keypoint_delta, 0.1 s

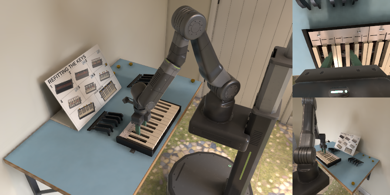R -15 957 937, 1 100 0, 46 0 89, 53. Base. Camera 1004, 1 63 78, 100 -1 0

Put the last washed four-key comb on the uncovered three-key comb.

R500500500493501487507501514 B500500500
